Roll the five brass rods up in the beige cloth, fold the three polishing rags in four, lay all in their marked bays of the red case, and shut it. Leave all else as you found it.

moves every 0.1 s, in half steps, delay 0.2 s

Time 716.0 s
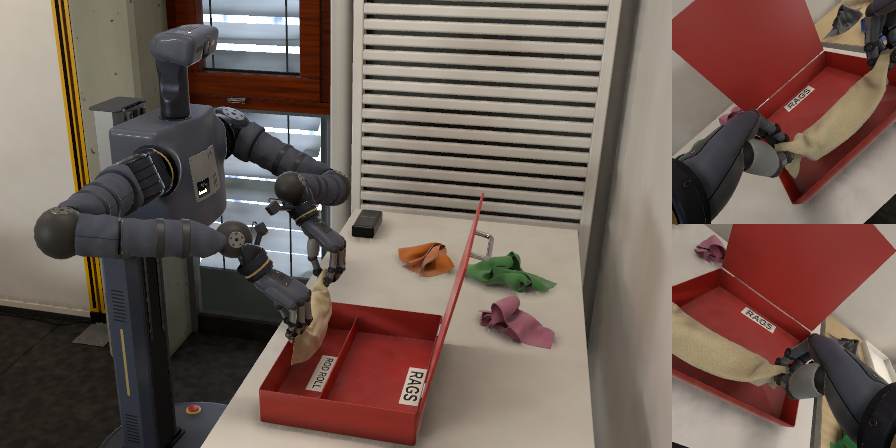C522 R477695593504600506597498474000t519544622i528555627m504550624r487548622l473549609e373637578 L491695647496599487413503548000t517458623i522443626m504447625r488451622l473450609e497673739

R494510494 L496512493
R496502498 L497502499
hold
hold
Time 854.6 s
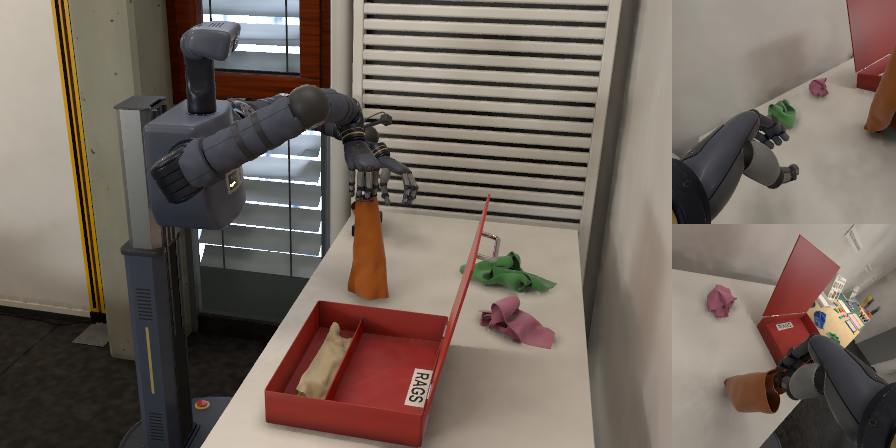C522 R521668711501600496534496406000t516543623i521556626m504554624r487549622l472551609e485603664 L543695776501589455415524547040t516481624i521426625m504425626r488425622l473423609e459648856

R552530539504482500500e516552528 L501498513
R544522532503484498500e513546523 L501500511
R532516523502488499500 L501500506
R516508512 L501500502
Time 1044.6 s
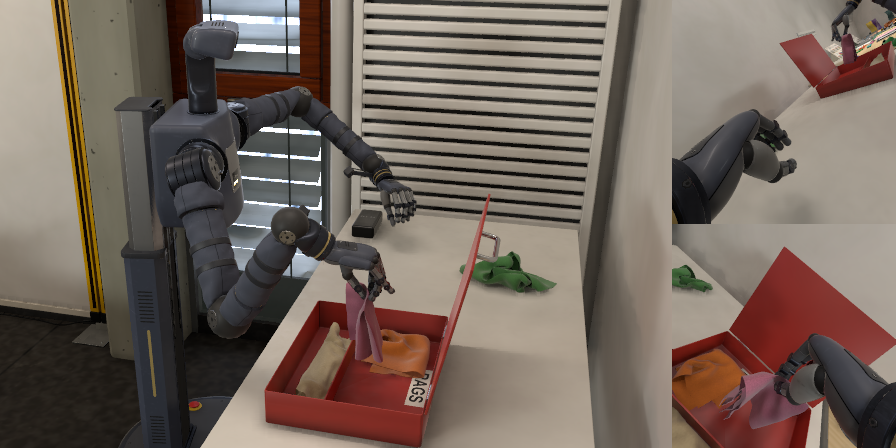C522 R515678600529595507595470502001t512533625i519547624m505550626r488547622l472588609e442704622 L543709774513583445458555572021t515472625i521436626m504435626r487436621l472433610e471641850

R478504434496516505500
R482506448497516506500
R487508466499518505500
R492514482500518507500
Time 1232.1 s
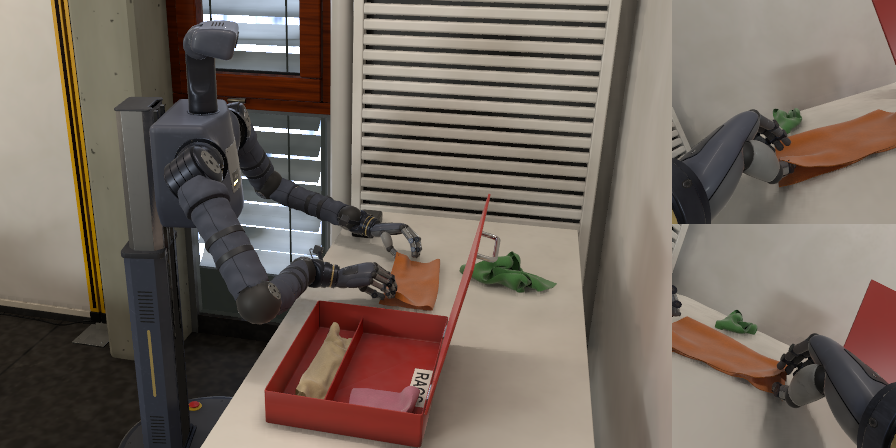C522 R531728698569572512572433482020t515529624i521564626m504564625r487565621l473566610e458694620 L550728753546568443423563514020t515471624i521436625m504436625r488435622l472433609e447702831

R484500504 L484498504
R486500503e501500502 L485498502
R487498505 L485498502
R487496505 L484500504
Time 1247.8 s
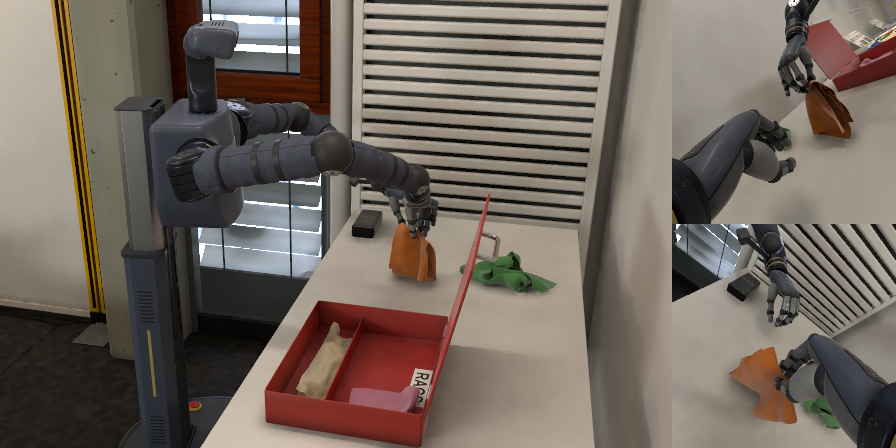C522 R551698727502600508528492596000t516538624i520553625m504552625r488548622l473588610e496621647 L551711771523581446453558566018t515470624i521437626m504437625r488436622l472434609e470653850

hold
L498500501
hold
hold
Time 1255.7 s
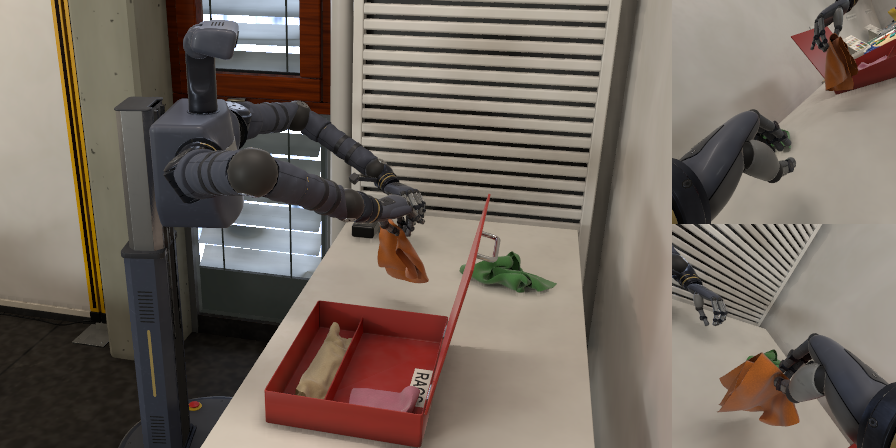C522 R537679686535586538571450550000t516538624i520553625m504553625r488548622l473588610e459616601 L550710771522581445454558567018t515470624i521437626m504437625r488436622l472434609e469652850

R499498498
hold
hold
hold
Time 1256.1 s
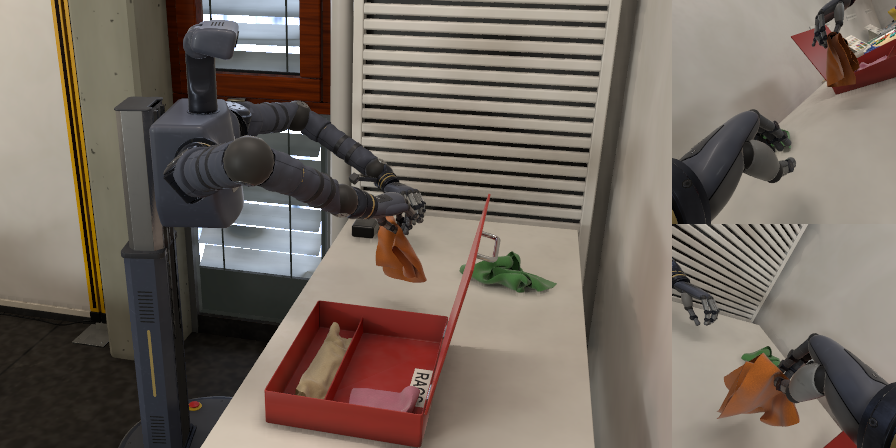C522 R536678685536586536574451546000t515538624i520553625m504553625r488548622l473588610e457611602 L550710771522581445454558567018t515470624i521437626m504437625r488436622l472434609e469652850

hold
hold
hold
hold
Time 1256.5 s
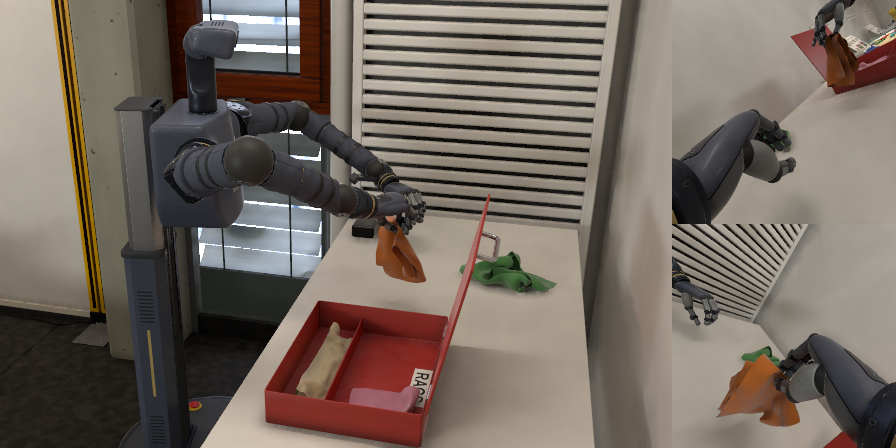C522 R536678685536586536574451546000t515538624i520553625m504553625r488548622l473588610e457611602 L550710771522581445454558567018t515470624i521437626m504437625r488436622l472434609e469652850

hold
hold
hold
hold
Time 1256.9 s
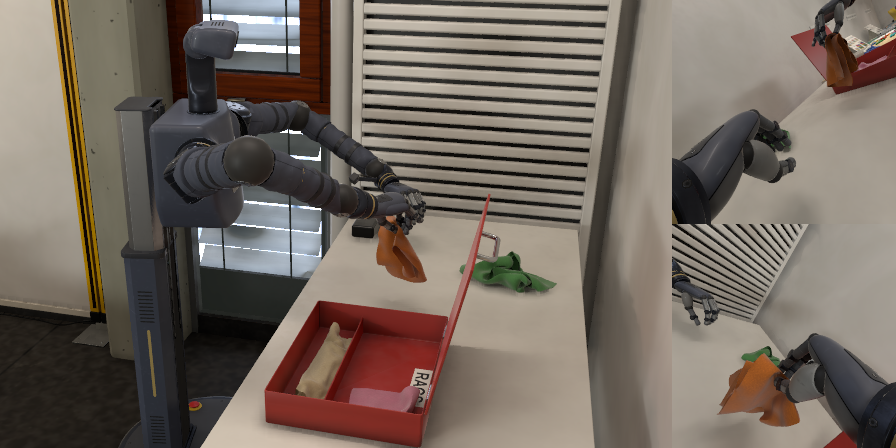C522 R536678685536586536574451546000t515538624i520553625m504553625r488548622l473588610e457611602 L550710771522581445454558567018t515470624i521437626m504437625r488436622l472434609e469652850

hold
hold
hold
hold
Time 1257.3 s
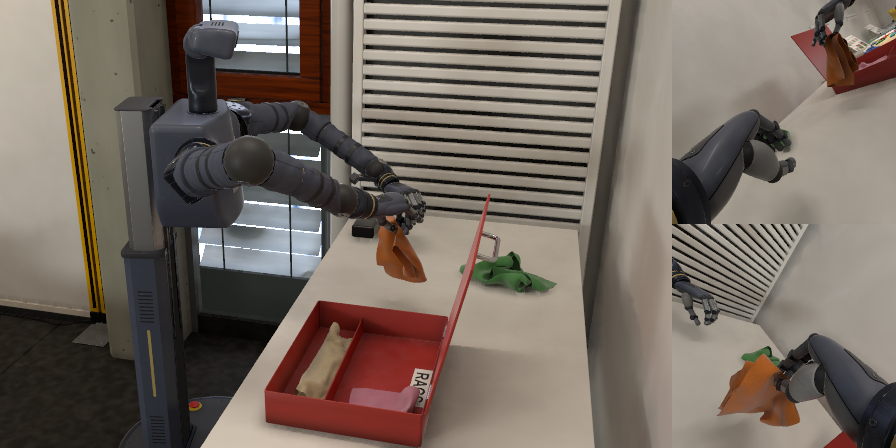C522 R536678685536586536574451546000t515538624i520553625m504553625r488548622l473588610e457611602 L550710771522581445454558567018t515470624i521437626m504437625r488436622l472434609e469652850

hold
hold
hold
hold
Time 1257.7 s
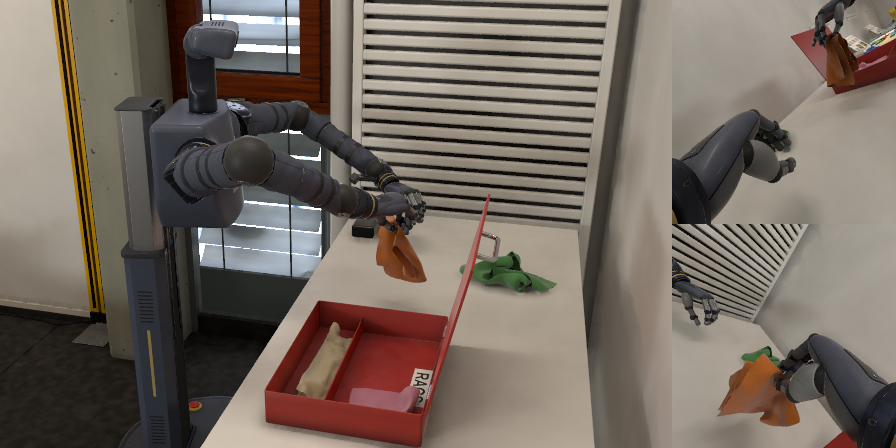C522 R536678685536586536574451546000t515538624i520553625m504553625r488548622l473588610e457611602 L550710771522581445454558567018t515470624i521437626m504437625r488436622l472434609e469652850

hold
R498498492500506500500e494500497
R494498485498512501500e487500494
R491500475498516504500e479502487
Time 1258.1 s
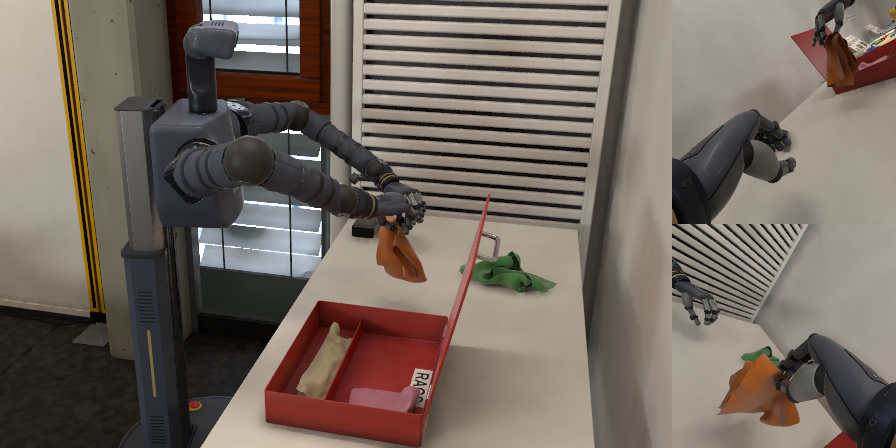C522 R536678685536586535574451545000t515538624i520553625m504553625r488548622l473588610e457611602 L550710771522581445454558567018t515470624i521437626m504437625r488436622l472434609e469652850

R488500468498522504500e475506484
R486498464496524505500e472508484
R484500463496524505500e472510484
R485500462495524503500e474510483
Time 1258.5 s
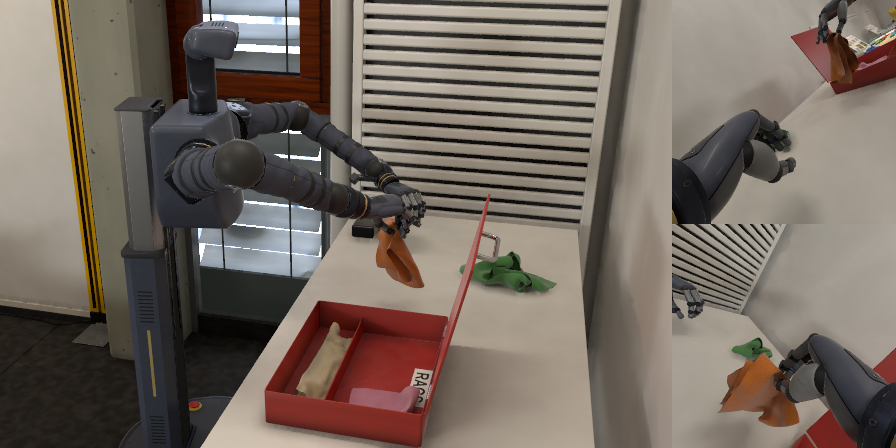C522 R534678679539588529581453535000t515538624i520553625m504553625r488548622l473588610e453611599 L550710771522581445454558567018t515470624i521437626m504437625r488436622l472434609e469652850

R486500460496524505500e472510484
R486500460496524505500e472510484
R484500461496524505500e476512486
R483498459496524505500e472518484
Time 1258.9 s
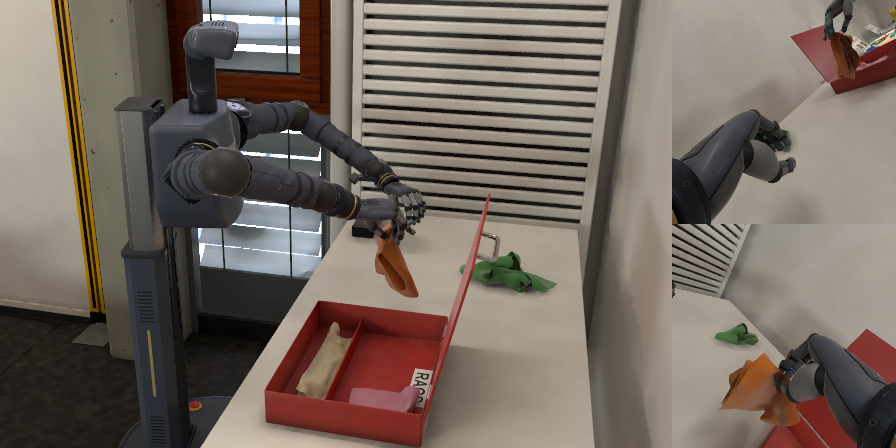C522 R531678669540590519588457520000t515538624i520553625m504553625r488548622l473588610e447614596 L550710771522581445454558567018t515470624i521437626m504437625r488436622l472434609e469652850

R483500459496524505500e476524486
R482500457496524505500e472526484
R484498456496524505500e472526484
R483500454494522506500e473532485
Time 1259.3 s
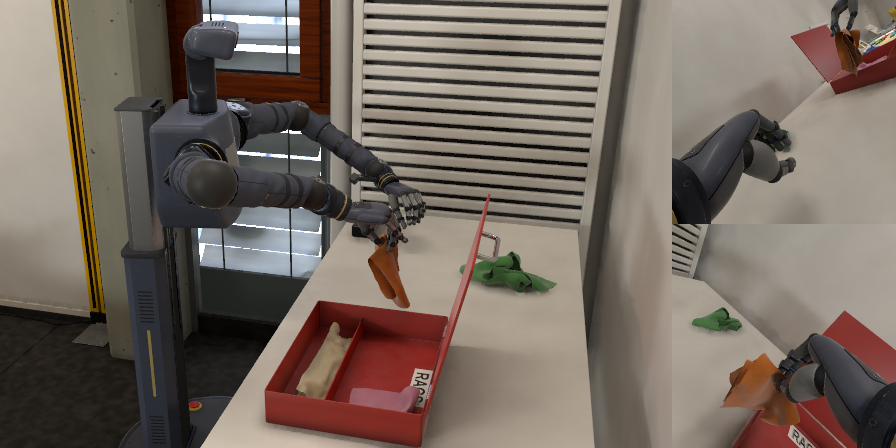C522 R527678660539592509592460505000t515538624i520553625m504553625r488548622l473588610e441618592 L550710771522581445454558567018t515470624i521437626m504437625r488436622l472434609e469652850

R483502450495520507500e469534486
R481506442498520508500e459544484
R479510438498520508500e454552485
R479518438498518508500e457550490
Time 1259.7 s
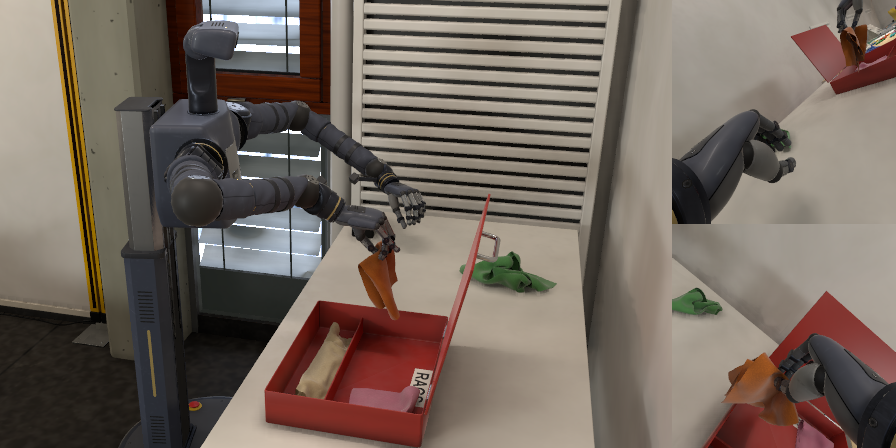C522 R523678649536593500593465491000t515538624i520553625m504553625r488548622l473588610e434626589 L551710772522581445454558567018t515470624i521437626m504437625r488436622l472434609e469652850

R481522446499518510500e468538493
R487526466499516510500
R491532484498510508500
R495544496499504505500
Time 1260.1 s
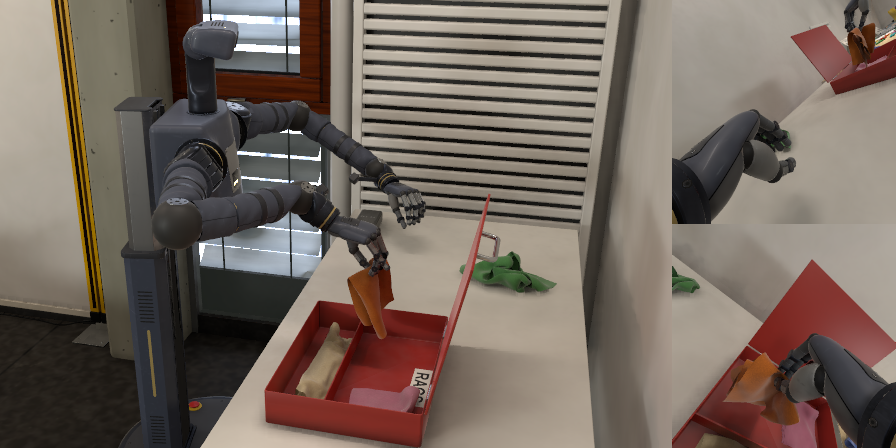C522 R518682636528596495593471478000t515538624i520553625m504553625r488548622l473588610e425636586 L550710771522581445454558567018t515470624i521437626m504437625r488436622l472434609e469652850

R497556499500502504500e511510499
R497552499e511512499
R497538499501500502500e508510498
R498520501501500502500e504504500
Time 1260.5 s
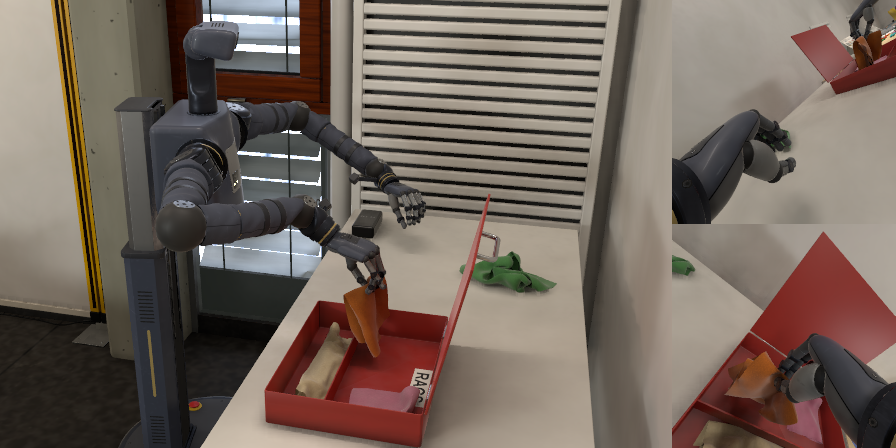C522 R517693635524597493593475475000t515538624i520553625m504552625r488548622l473588610e426637587 L550710771522581445454558567018t515470624i521437626m504437625r488436622l472434609e469653850

L500500500
hold
hold
hold
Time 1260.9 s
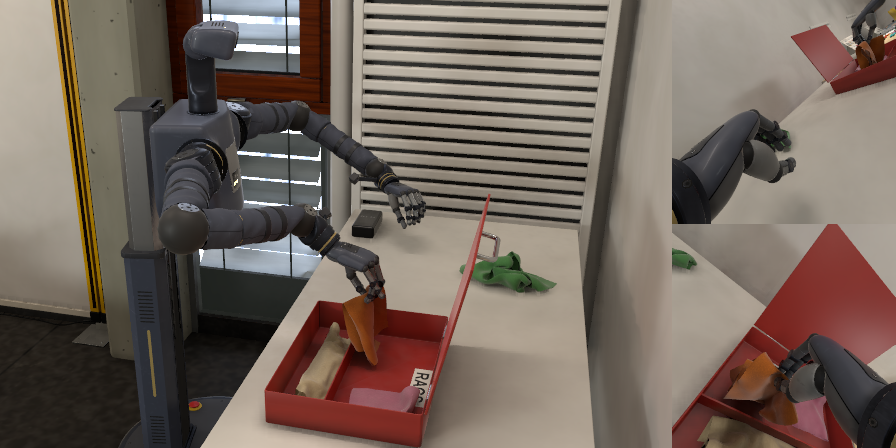C522 R517697635523597493594476475000t515538624i520553625m504552625r488548622l473588610e427639587 L551710771522581445454558567018t515470624i521437626m504437625r488436622l472434609e469652850

hold
hold
hold
hold
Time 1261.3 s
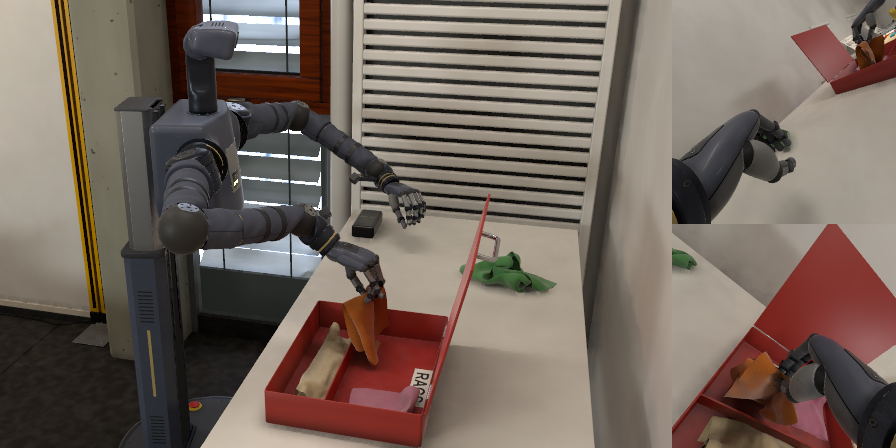C522 R517697635523597493594476475000t515538624i520553625m504552625r488548622l473588610e427639587 L551710771522581445454558567018t515470624i521437626m504437625r488436622l472434609e469652850

hold
hold
hold
hold
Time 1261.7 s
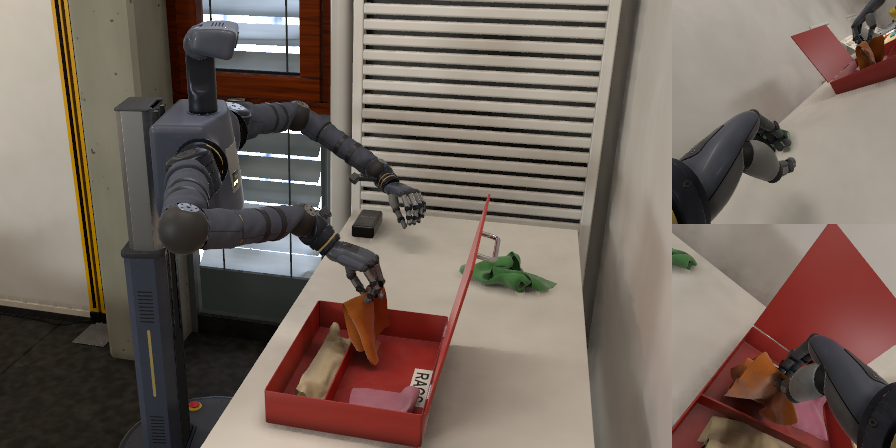C522 R517697635523597493594476475000t515538624i520553625m504552625r488548622l473588610e427639587 L551710771522581445454558567018t515470624i521437626m504437625r488436622l472434609e469652850

R492502502501500502500
R488506502500500504500
R492512502500500504500
R498518501502500503500
R510522497
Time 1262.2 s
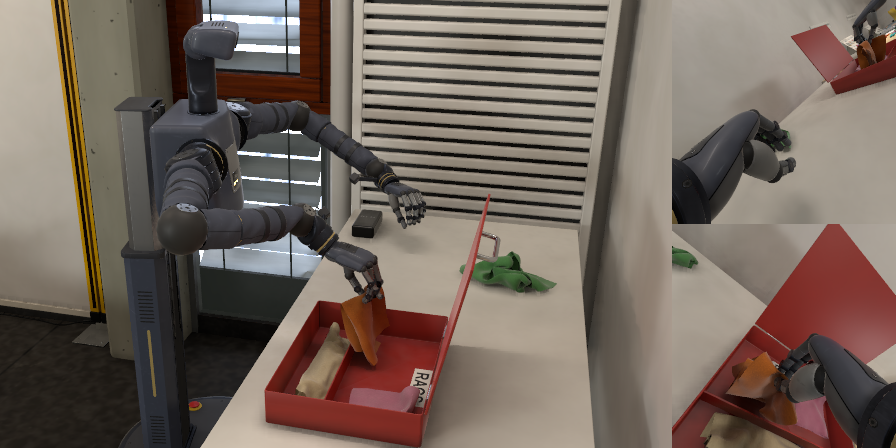C522 R516697635522597494594477475000t515538624i520553625m504552625r488548622l473588610e427639587 L551710771522581445454558567018t515470624i521437626m504437625r488436622l472434609e469652850

R518524495501500502500
R522520494
R522518494499500503500
R525516495500500504500
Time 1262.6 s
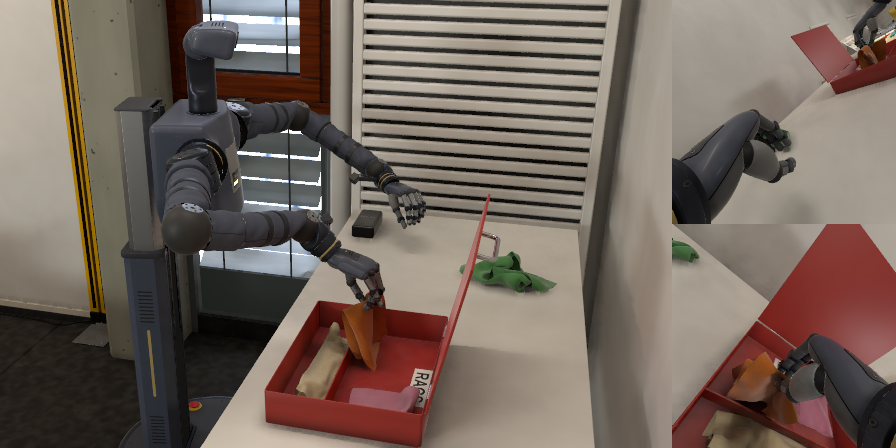C522 R517702635520598495594479475000t515538624i520553625m504552625r488548622l473588610e429639587 L551710771522581445454558567018t515470624i521437626m504437625r488436622l472434609e469652850

R525514495
R524512493501500502500
R524514493502500503500
R524516493
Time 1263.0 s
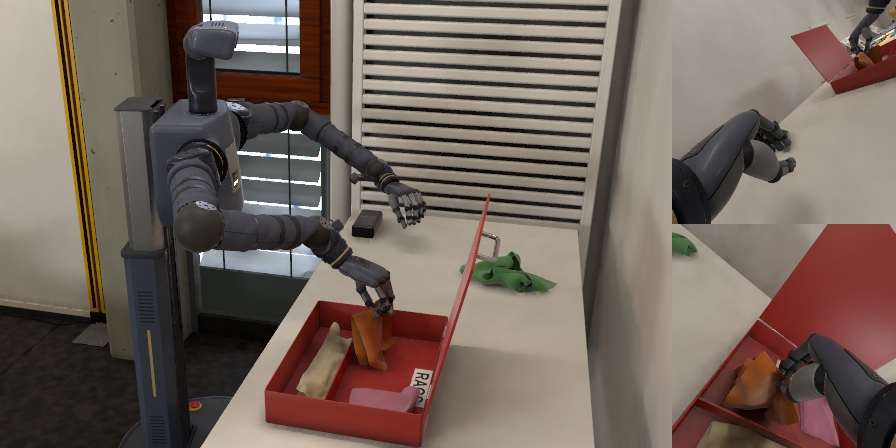C522 R523706633518598495595482475000t515538624i520553625m504552625r488548622l473588610e435638588 L551710771522581445454558567018t515470624i521437626m504437625r488436622l472434609e469652850

R524516493499500503500
R522516494
R522518494501500502500
R522518494501500502500
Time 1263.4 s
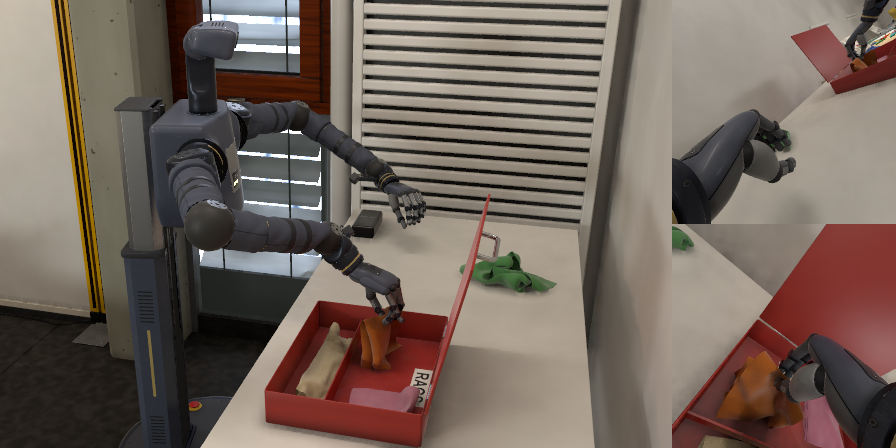C522 R528709632515599496595484475000t515538624i520553625m504552625r488548622l473588610e440638589 L551710771522581445454558567018t515470624i521437626m504437625r488436622l472434609e469652850

R522518494501500502500
R522518494501500502500
R521518493501500502500
R520518495501500502500
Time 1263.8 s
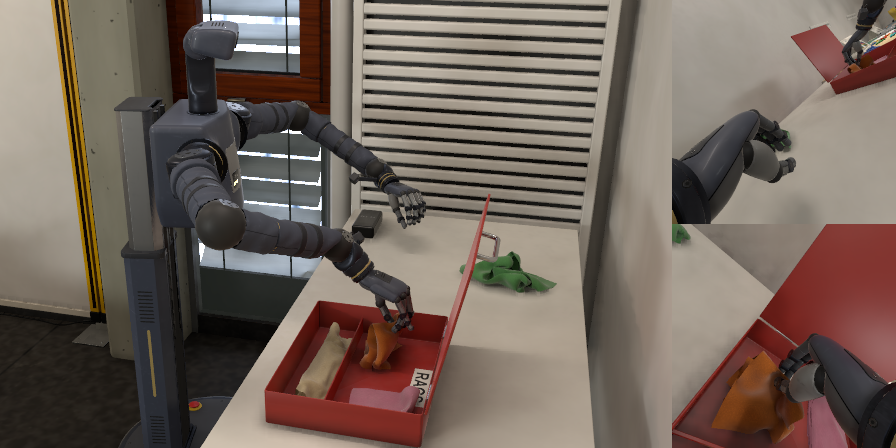C522 R533713631514599496596486475000t515538624i520553625m504552625r488548622l473588610e445638590 L551710771522581445454558567018t515470624i521437626m504437625r488436622l472434609e469652850

R520520495499500503500
R520520495499500503500e528496512
R520520495501500502500
R518522495501500502500
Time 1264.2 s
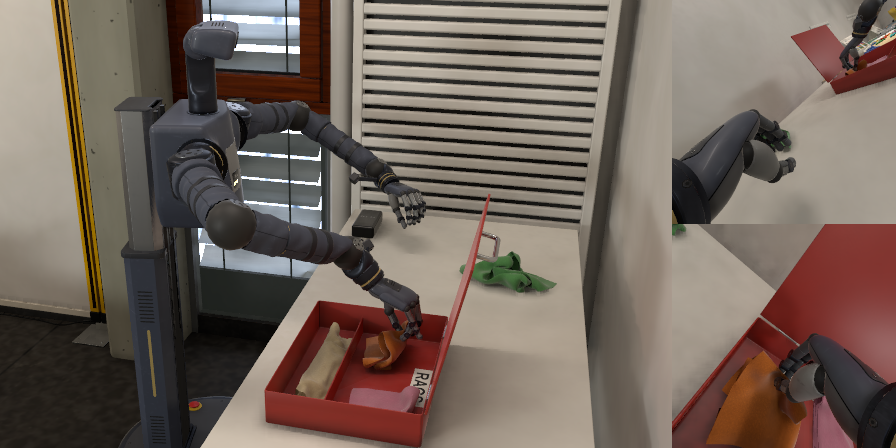C522 R537718629512599496596488475000t515538624i520553625m504552625r488548622l473588610e450639592 L551710771522581445454558567018t515470624i521437626m504437625r488436622l472434609e469652850

R516524496
R514524497
R513522495
R510520497
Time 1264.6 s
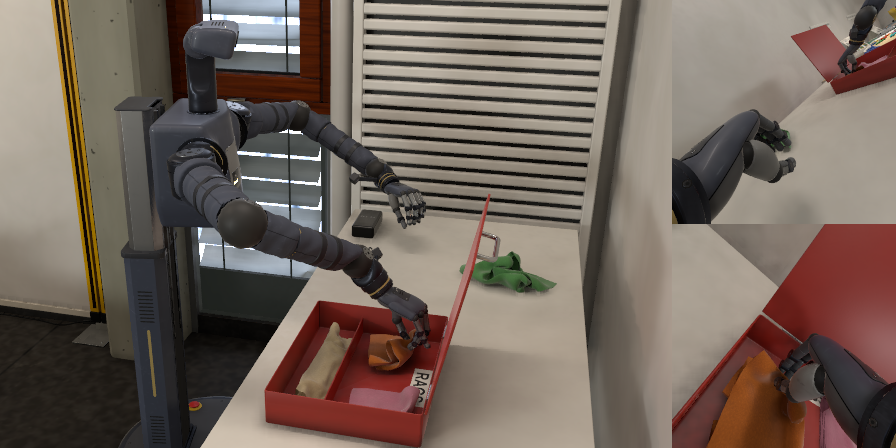C522 R541723628510599497596490475000t515538624i520553625m504552625r488548622l473588610e455639594 L551710771522581445454558567018t515470624i521437626m504437625r488436622l472434609e469652850

R506514499
R503506498
R500502500
hold
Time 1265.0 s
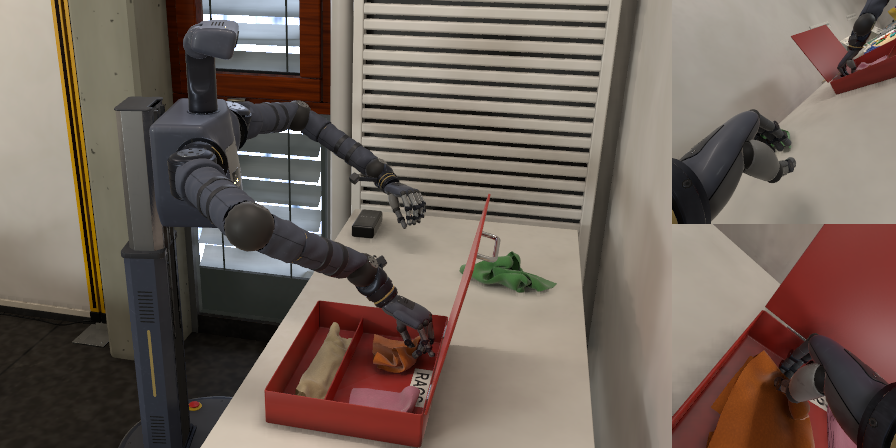C522 R544727628510599497596489475000t515538624i520553625m504552625r488548622l473588610e457641596 L551710771522581445454558567018t515470624i521437626m504437625r488436622l472434609e469652850

hold
hold
R496490500
R490478503499500498500
R482466505500500496500
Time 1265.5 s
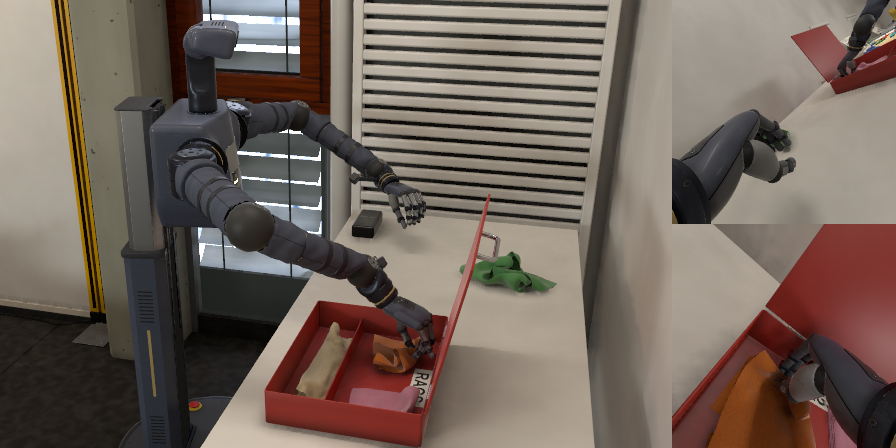C522 R544727628510599497596489475000t515538624i520553625m504552625r488548622l473588610e457641596 L551710771522581445454558567018t515470624i521437626m504437625r488436622l472434609e469652850

R475456505499500494500
R473452506499500494500
R470452508500500496500e465484488
R467450510497500495500
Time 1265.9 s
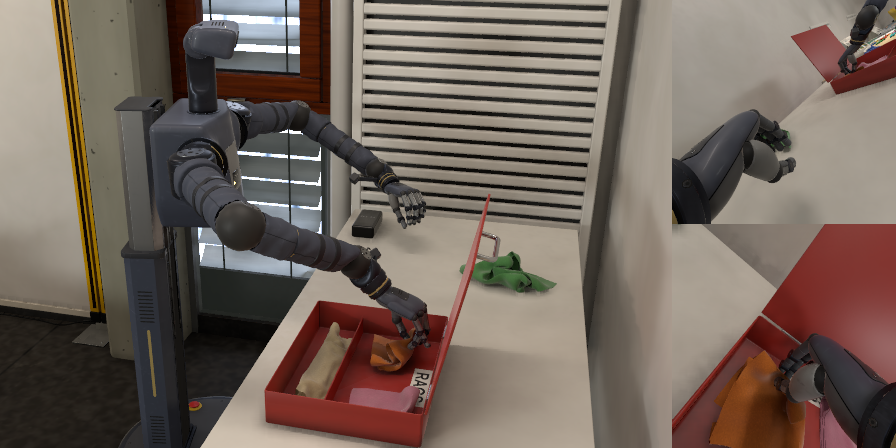C522 R540720629513599496596486475000t515538624i520553625m504552625r488548622l473588610e452640593 L551710771522581445454558567018t515470624i521437626m504437625r488436622l472434609e469652850

R463450512496500493500
R460450511498500492500
R459448512500500493500
R462448515499498494500
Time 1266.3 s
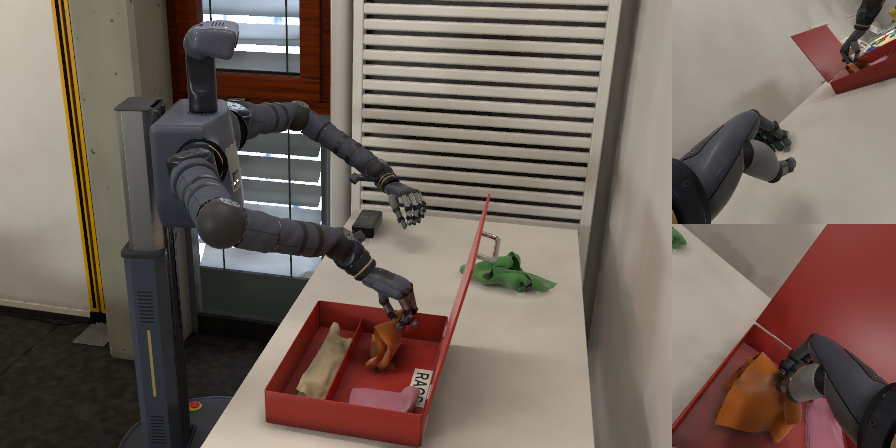C522 R533709631518598494595481475000t515538624i520553625m504552625r488548622l473588610e443637590 L551710771522581445454558567018t515470624i521437626m504437625r488436622l472434609e469652850

R465446515499496494500
R469440518499490494500
R474434519500486496500
R477434525500484496500
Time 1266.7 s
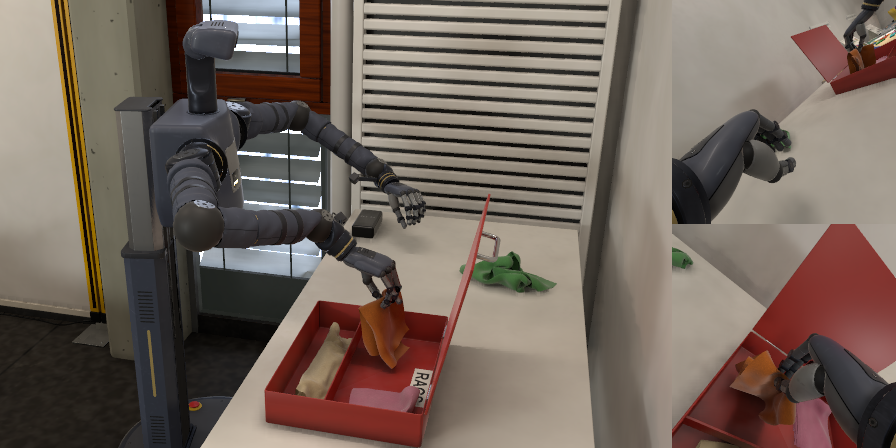C522 R525698634524597494594475476000t515538624i520553625m504552625r488548622l473588610e433638587 L551710771522581445454558567018t515470624i521437626m504437625r488436622l472434609e469652850

R479438528500482496500
R481450532500482496500
R481466536500484496500
R483482542499482498500
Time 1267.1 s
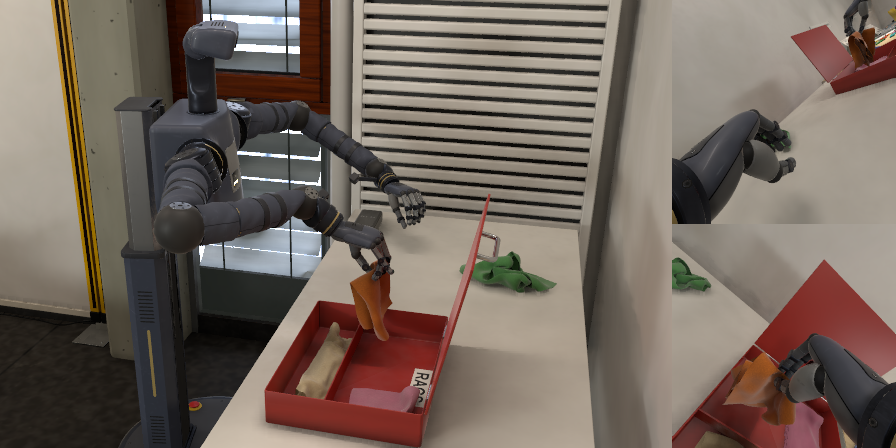C522 R520683639528596496595471488000t515538624i520553625m504552625r488548622l473588610e425638586 L551710771522581445454558567018t515470624i521437626m504437625r488436622l472434609e469652850

R484494548498478501500
R484500557499476503500
R483502567500476504500e533484506
R484502573500476504500e547476510
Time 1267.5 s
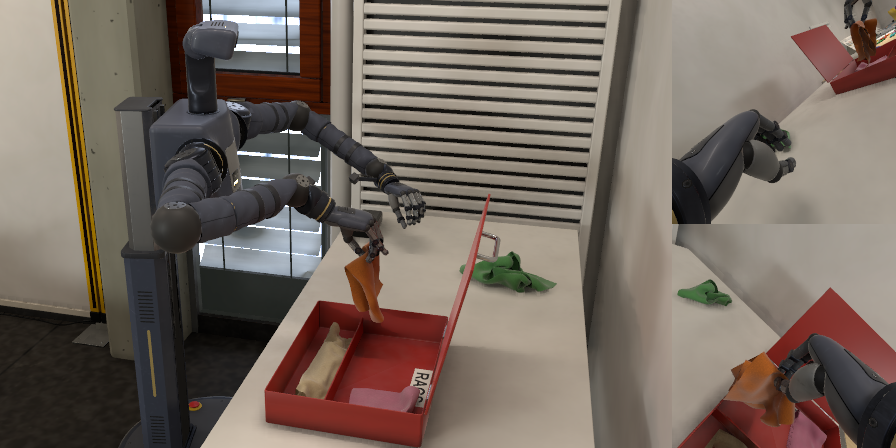C522 R516678648530595500595470502000t515538624i520553625m504552625r488548622l473588610e425638586 L551710771522581445454558567018t515470624i521437626m504437625r488436622l472434609e469652850

R490502575500476504500e555474512
R493504573500476504500e555472512
R493504568500476504500
R491502561500478504500
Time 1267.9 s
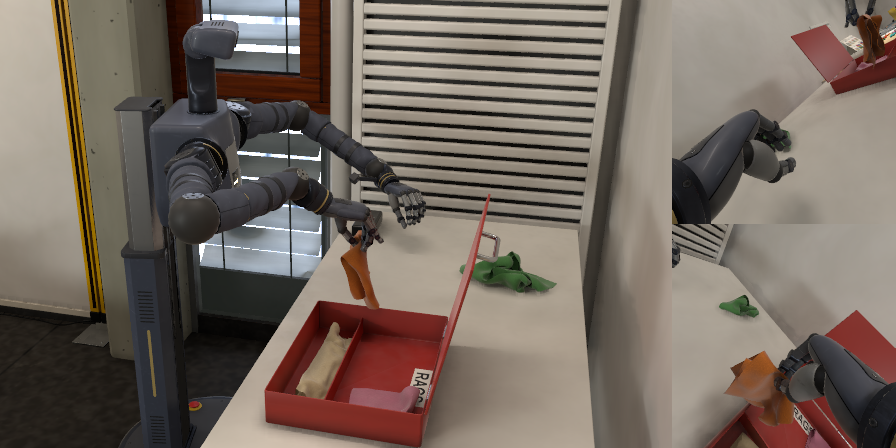C522 R513679664527596505594473520000t516538624i520553625m504552625r488548622l473588610e434633588 L551710771522581445454558567018t515470624i521437626m504437625r488436622l472434609e469652850

R488504551499478503500
R489514541498482504500
R491526533499486505500
R493540527498490508500
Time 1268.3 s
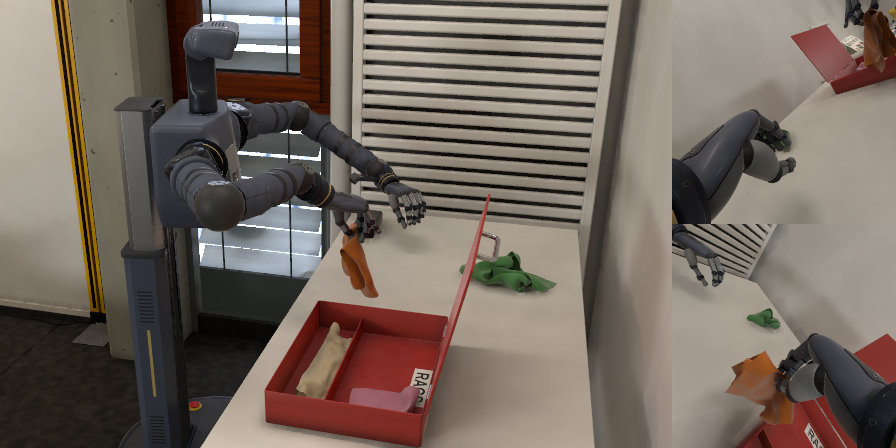C522 R511680678523597508590476536000t516538624i520553625m504552625r488548622l473588610e445629591 L551710771522581445454558567018t515470624i521437626m504437625r488436622l472434609e469652850

R495552524498490508500
R499558522497490506500
R499558519497492506500e538510518
R502548515497494506500
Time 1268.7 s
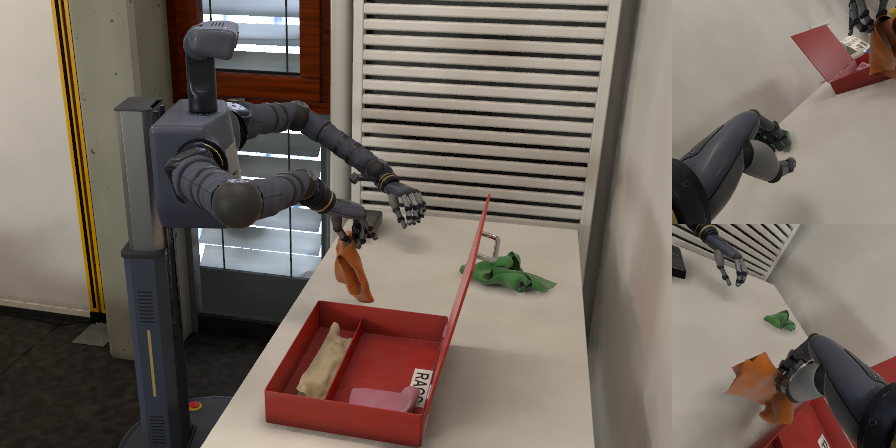C522 R509688684517598508588482545000t516538624i520553625m504552625r488547622l473588610e453630594 L551710771522581445454558567018t515470624i521437626m504437625r488436622l472434609e469652850

R506538515499496505500
R514532513498498504500
R519528510498500504500
R521522509
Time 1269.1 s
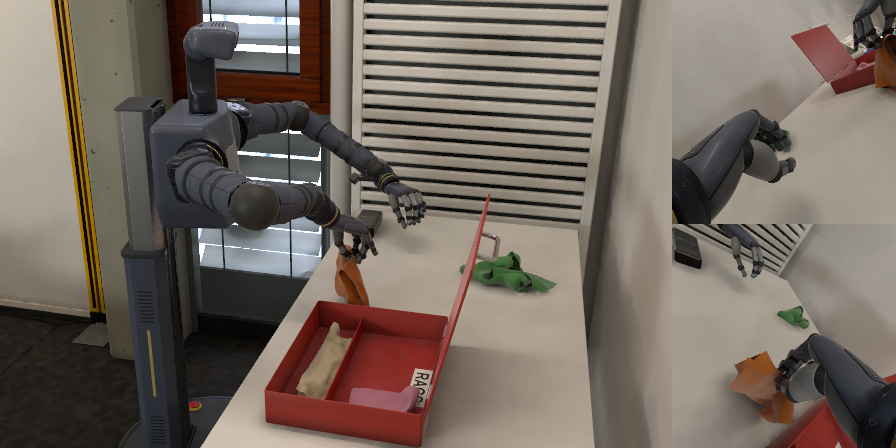C522 R509699688511599507586487549000t516538624i520553625m504552625r488547622l473588610e461632598 L551710771522581445454558567018t515470624i521437626m504437625r488436622l472434609e469652850

R522518510499500503500
R524514514
R528512516498500501500
R529512518498500501500
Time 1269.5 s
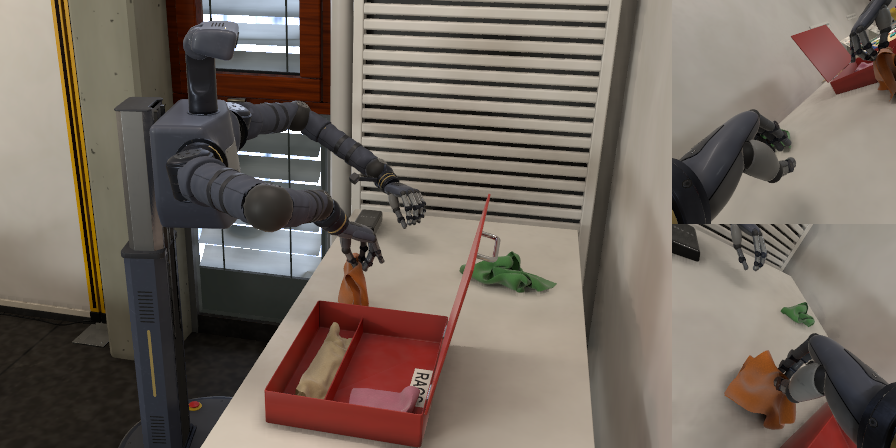C522 R514705690509599505586490550000t516538624i520553625m504552625r488547622l473588610e467634602 L551710771522581445454558567018t515470624i521437626m504437625r488436622l472434609e469652850

R531510517499500503500
R531508517499500503500
R531506517498500501500e529492530
R529506518498500501500
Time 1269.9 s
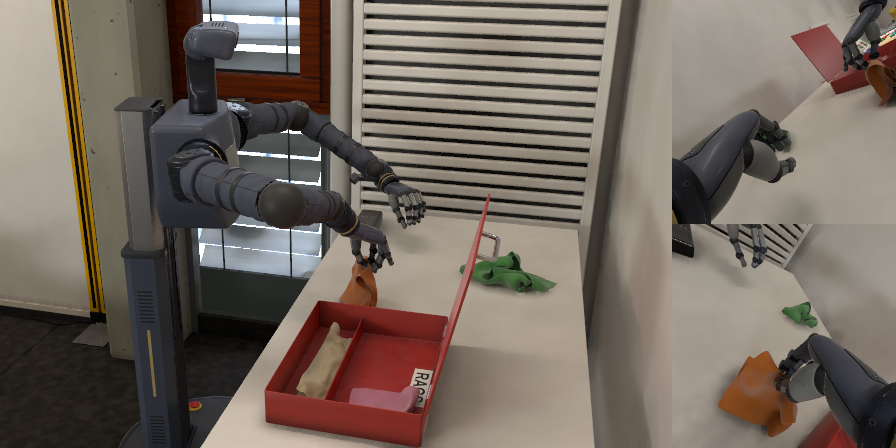C522 R520708694507600504586492550000t516538624i520553625m504552625r488547622l473588610e473634607 L551710771522581445454558567018t515470624i521437626m504437625r488436622l472434609e469652850

R529506518498500501500
R528506516
R530506515498500501500
R531506517499500503500
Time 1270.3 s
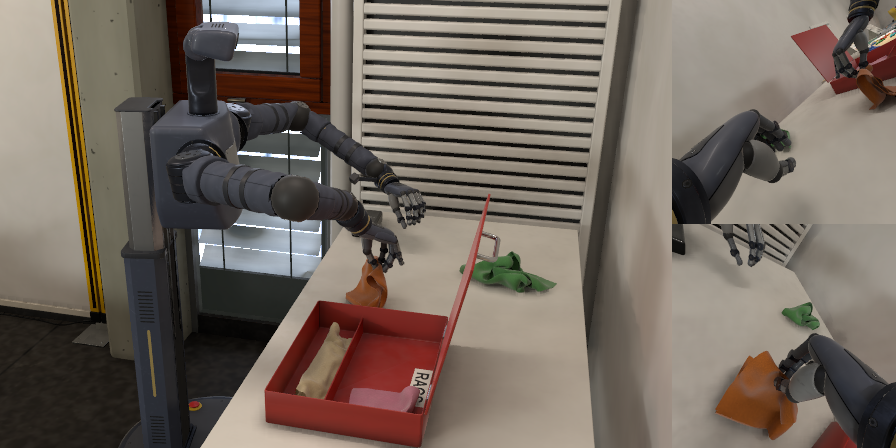C522 R527709698506600503586494550000t516538624i520553625m504552625r488547622l473588610e479633613 L551710771522581445454558567018t515470624i521437626m504437625r488436622l472434609e469653850

R529504518
R529502518
R528502516498500501500
R523502512
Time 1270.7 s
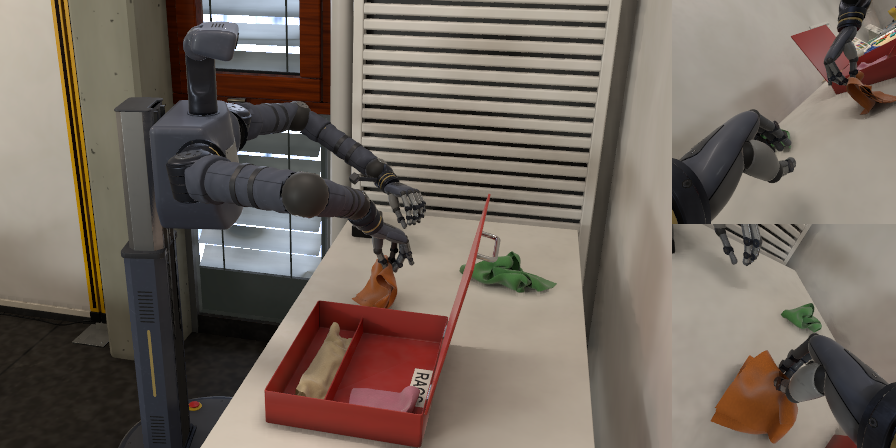C522 R533711702504600502587495550000t516538624i520553625m504552625r488547622l473588610e483633618 L551710771522581445454558567018t515470624i521437626m504437625r488436622l472434609e469653850

R518500511
R510500506
Re503492505
hold
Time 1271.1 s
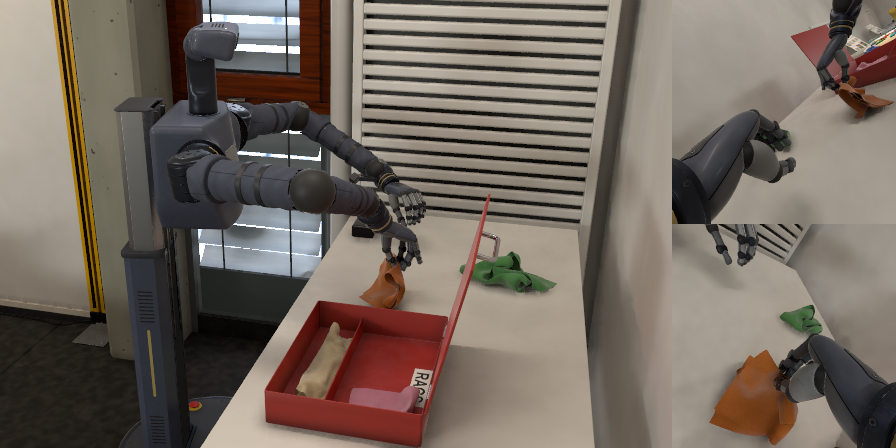C522 R539711705503600501587496550000t516538624i520553625m504552625r488547622l473588610e487633623 L551710771522581445454558567018t515470624i521437626m504437625r488436622l472434609e469653850

hold
hold
hold
hold
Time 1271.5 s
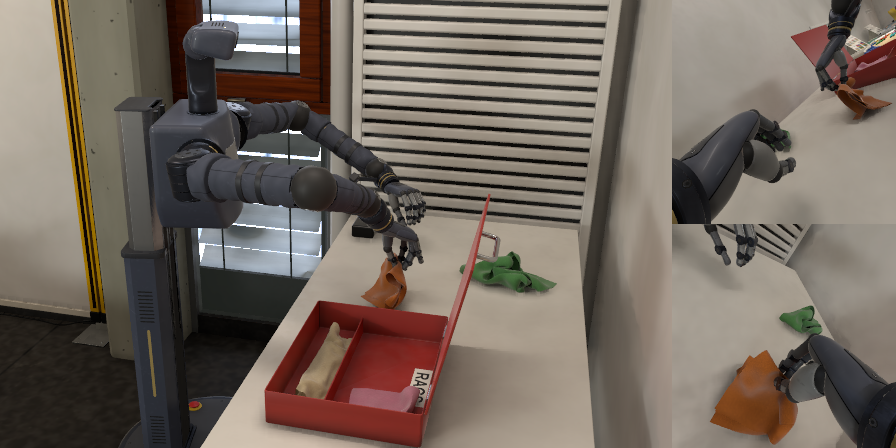C522 R539711705504600502587496550000t516538624i520553625m504552625r488547622l473588610e487632623 L551710771522581445454558567018t515470624i521437626m504437625r488436622l472434609e469652850

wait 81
R504502502
R507506505
R513510506
R517510509
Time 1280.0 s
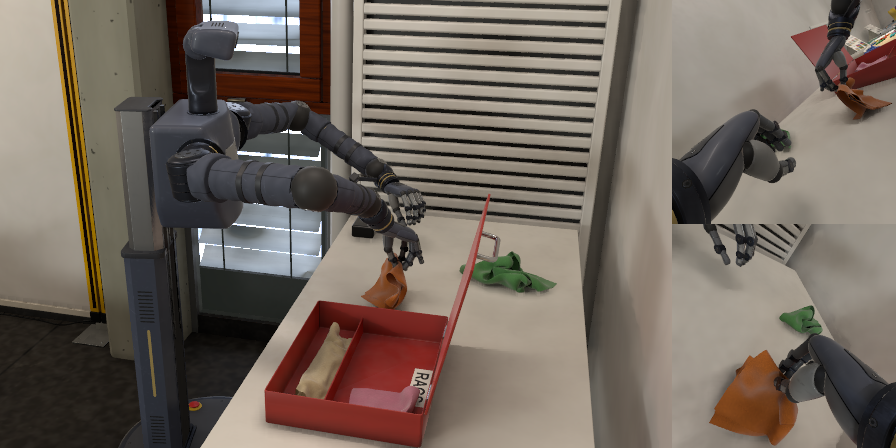C522 R540711705504600502587496550000t516538624i520553625m504552625r488547622l473588610e487632624 L551710771522581445454558567018t515470624i521437626m504437625r488436622l472434609e469652850

R519508512499500503500
R519506512
R520504511
R520504511
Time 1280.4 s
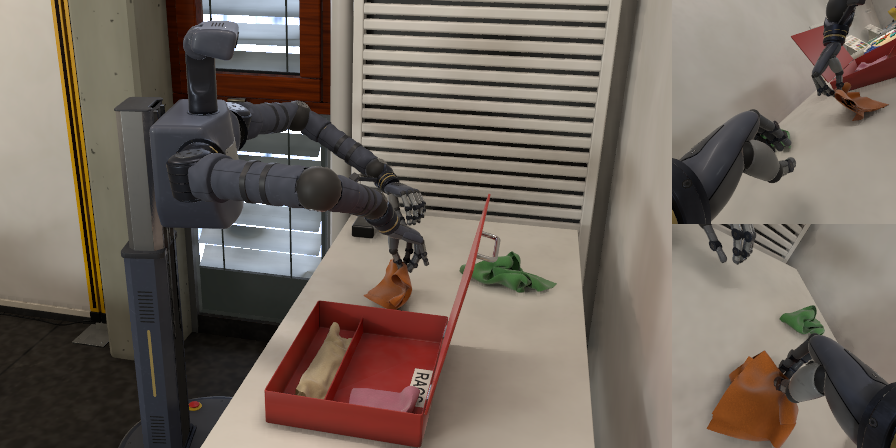C522 R543713708502600501587497550000t516538624i520553625m504552625r488547622l473588610e489633627 L551710771522581445454558567018t515470624i521437626m504437625r488436622l472434609e469652850

R521504513
R521504513498500501500
R521502513
R521502513
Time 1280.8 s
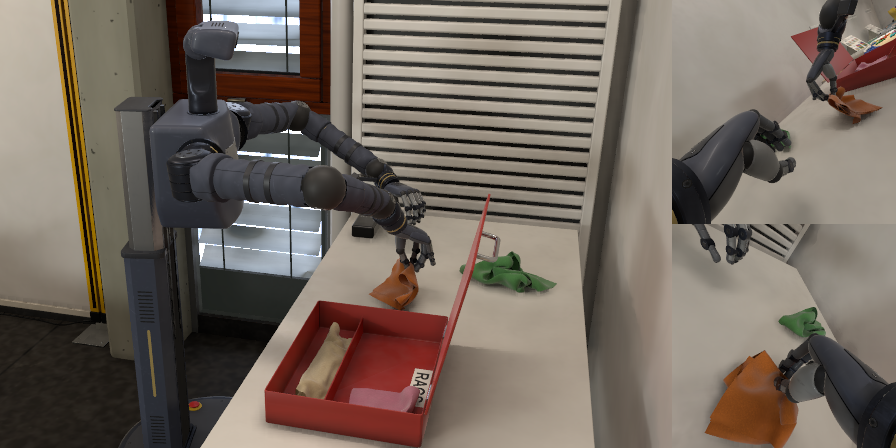C522 R548715710502600501587498550000t516538624i520553625m504552625r488547622l473588610e492634631 L551710771522581445454558567018t515470624i521437626m504437625r488436622l472434609e469652850

R521502513501500502500
R522500510
R518500511498500501500
R514500508
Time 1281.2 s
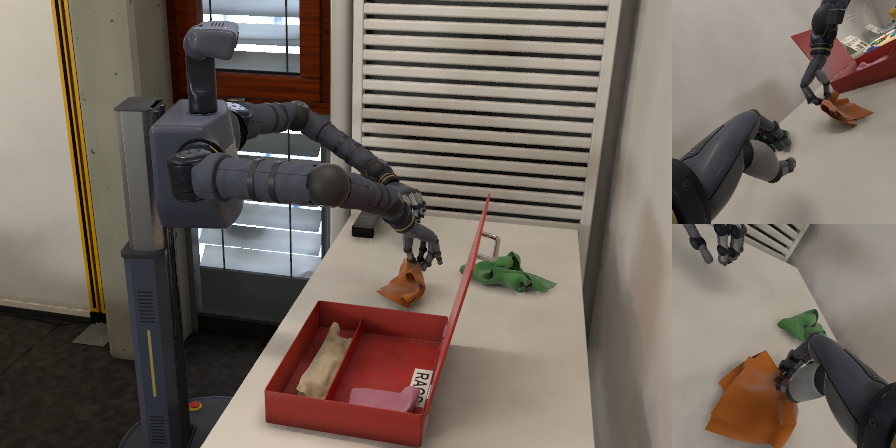C522 R553715713501600501587499550000t516538624i520553625m504552625r488547622l473588610e494635636 L551710771522581445454558567018t515470624i521437626m504437625r488436622l472434609e469652850

hold
hold
hold
hold
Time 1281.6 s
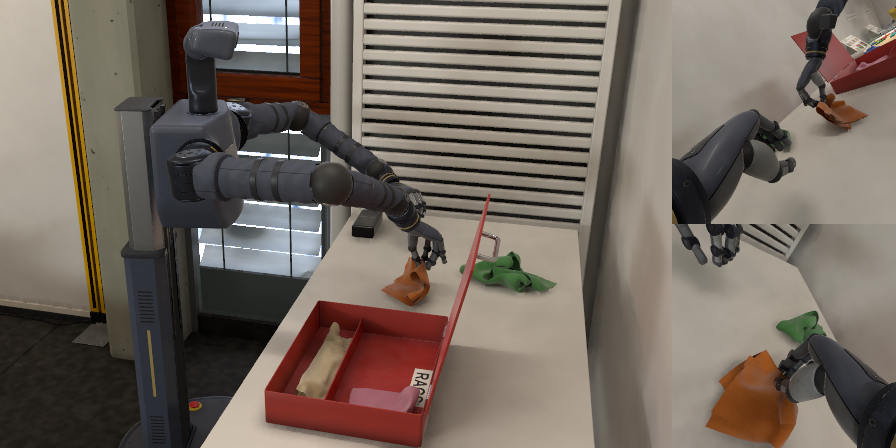C522 R555715715500600500587500550000t516538624i520553625m504552625r488547622l473588610e495635639 L551710771522581445454558567018t515470624i521437626m504437625r488436622l472434609e469652850

hold
R504502502e502494508
R510506506
R514508508
